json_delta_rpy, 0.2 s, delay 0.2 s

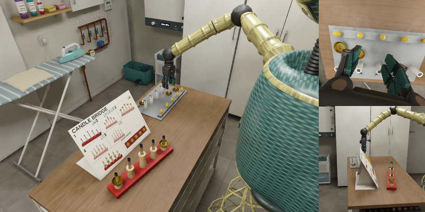R 780 -472 137, -1 0 -100, 21 98 0, 62. Base. Camera 142 716 947, 42 -69 -60, -86 -51 -1

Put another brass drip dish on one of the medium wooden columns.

{"arm": {"position": {"x": 5.9, "y": -13.6, "z": -11.0}}}
